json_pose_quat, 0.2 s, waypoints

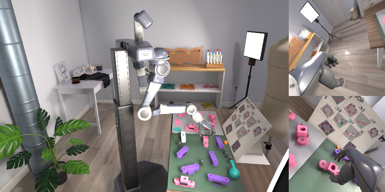R 362 -345 70, 0 0 -100, 87 -49 0, 49, tips 15 15 125, 24 78 125, 6 78 126, -10 40 66, -22 39 60. L 303 471 212, 0 0 -100, -100 -8 0, 49, tips 15 -15 124, 21 -79 125, 4 -79 125, -12 -79 122, -28 -81 109. Base. Camera -400 -1278 849, 31 87 -38, 94 -35 -4
{"right": {"position": [0.362, -0.345, 0.070], "rotation": [0.000, 0.864, 0.503, -0.001], "gripper": 0.049, "thumb": [0.015, 0.015, 0.125], "index": [0.024, 0.078, 0.125], "middle": [0.006, 0.078, 0.126], "ring": [-0.010, 0.040, 0.066], "little": [-0.022, 0.039, 0.060]}, "left": {"position": [0.303, 0.471, 0.212], "rotation": [0.000, -0.736, 0.677, 0.000], "gripper": 0.049, "thumb": [0.015, -0.015, 0.124], "index": [0.021, -0.079, 0.125], "middle": [0.004, -0.079, 0.125], "ring": [-0.012, -0.079, 0.122], "little": [-0.028, -0.081, 0.109]}, "base": [0.000, 0.000, 0.000]}

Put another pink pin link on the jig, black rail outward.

{"right": {"position": [0.361, -0.345, 0.048], "thumb": [0.015, 0.014, 0.124], "index": [0.024, 0.079, 0.125], "little": [-0.021, 0.039, 0.059]}, "left": {"rotation": [0.000, -0.735, 0.678, 0.000], "index": [0.021, -0.079, 0.126], "middle": [0.004, -0.078, 0.125], "little": [-0.027, -0.081, 0.109]}}
